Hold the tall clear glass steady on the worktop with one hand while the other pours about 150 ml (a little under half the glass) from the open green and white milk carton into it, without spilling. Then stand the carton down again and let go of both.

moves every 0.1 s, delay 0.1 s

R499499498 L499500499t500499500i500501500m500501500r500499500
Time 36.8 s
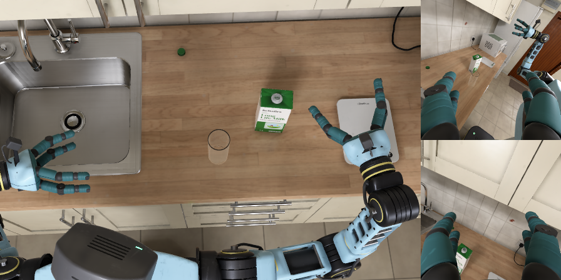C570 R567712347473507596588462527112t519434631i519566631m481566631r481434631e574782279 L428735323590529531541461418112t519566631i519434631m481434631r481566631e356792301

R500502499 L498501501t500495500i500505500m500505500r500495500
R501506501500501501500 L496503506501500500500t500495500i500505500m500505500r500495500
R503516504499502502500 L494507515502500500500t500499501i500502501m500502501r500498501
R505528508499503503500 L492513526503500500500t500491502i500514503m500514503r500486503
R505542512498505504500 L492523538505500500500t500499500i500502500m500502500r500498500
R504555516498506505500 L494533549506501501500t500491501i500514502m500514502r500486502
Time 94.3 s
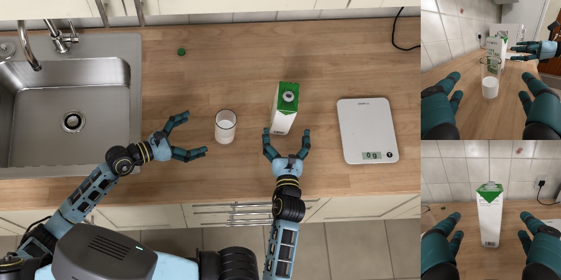C570 R553813366504516599600500496098t519443631i519557631m481558631r481442631e533812238 L487813367588519542543500410102t519559631i519441631m481441631r481559631e387816288

hold
hold
hold
hold
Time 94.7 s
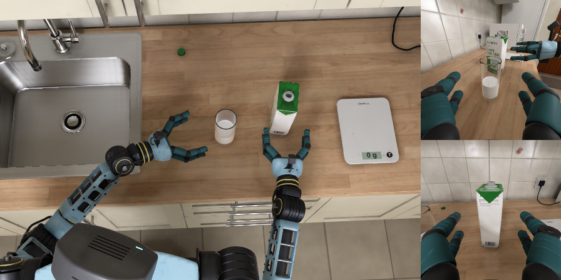C570 R553813366504516599600500496098t519443631i519557631m481558631r481442631e533812238 L487813367588519542543500410102t519559631i519441631m481441631r481559631e387816288

done
